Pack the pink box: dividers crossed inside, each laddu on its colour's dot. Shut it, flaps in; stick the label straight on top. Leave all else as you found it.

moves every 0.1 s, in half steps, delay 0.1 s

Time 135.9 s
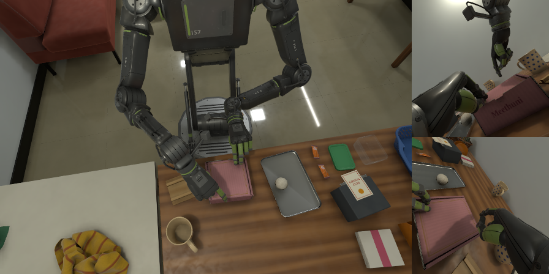C563 R488697298506600498573494432000t532578595i528609622m505540564r490537559l478537555e419665374 L516702325508557418495582557000t514458623i524452625m506450625r490458560l478460554e581686411

R455500507487468484500 L500490500t501493497i499501499m500505498
R457500509487468486500 L500470500t501488494i499504497m499507496r500500499l501499499e508492488
R459502511487468486500 L520452498502496500500t501491496i501498500m500503498r500501500l501500500
R463502510487468486500 L548448494506490501500t500504499i502489501m500492500r500500502l501500502
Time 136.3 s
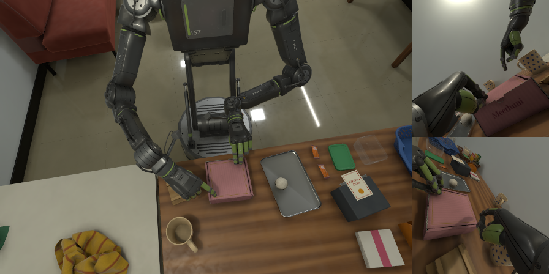C563 R480697299517598491584481449000t532578595i528609622m505540564r490537559l478537555e412666377 L516700325508557419495582557000t514458623i523453624m506451625r490458560l478460554e581686410

R469500509487468486500 L573460489511486502500t500515501i502480502m501483501r500500502l501502503
R471500506487468488500 L591474485511482502500t499518501i502479501m500483501r500500502l501502503e546474503
R480500504490478492500 L599488485508482500500t500513501i500487500r500500502l500501503e551470508
L601496487506486499500r500500502e554470515
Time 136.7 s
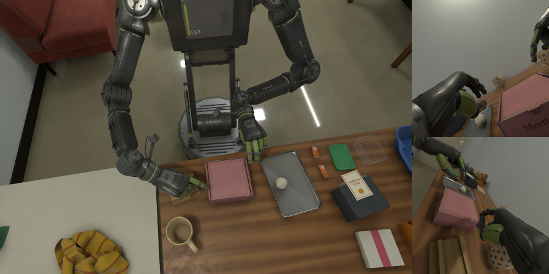C563 R473697300530595488590468472000t532578595i528609622m505540564r490537559l478537555e409667379 L531692322515563424488578562019t514470623i526436626m506437625r490459562l479462557e589681410

L600504491504488499500r500500502e556468521
L601508493500490500500i499501499r500500502l500499501e554466525
L599510494498492498500t500499501i499501500e553464528
L599514496498494498500r500501501e549462531
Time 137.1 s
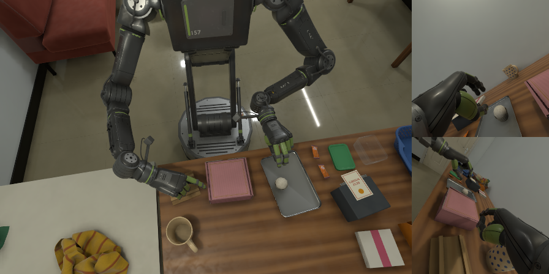C563 R472697300532594487591466476000t532578595i528609622m505540564r490537559l478537555e409667379 L553693320522565427483576563028t514475624i525431626m506432625r490459565l479461559e602674415

L601516495496496499500t501499500e547458531
L602514497494498499500t501499500i499501500e543458530
L602514497491500498500e539460529
L600514499491500498500e534462526
